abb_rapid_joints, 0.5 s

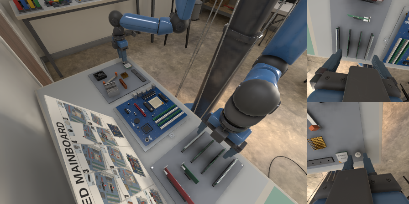R joints 40 -2 100 0 -98 -40, 343 -437 42, 0 0 -100, 0 -100 0, 32. L joints 8 -3 116 0 -113 -8, 399 262 126, 0 0 -100, 0 -100 0, 94. Torso joints 786. Base. Camera 675 271 556, -40 -47 -78, -78 62 3
T_ROB_R: MoveAbsJ [40.1,-2.1,99.6,0.1,-97.6,-40.2], vmax, fine, tool0;
T_ROB_R: g_MoveTo 32.4;
T_ROB_L: MoveAbsJ [8.2,-3.4,116.3,0.0,-112.9,-8.2], vmax, fine, tool0;
T_ROB_L: g_MoveTo 94.0;
Set_torso [786.3];
Set_base [0.0,0.0,0.0];

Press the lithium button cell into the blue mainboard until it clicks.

T_ROB_R: MoveAbsJ [39.9,-2.0,98.0,0.1,-96.0,-40.1], vmax, fine, tool0;
Set_base [-0.1,0.0,0.0];
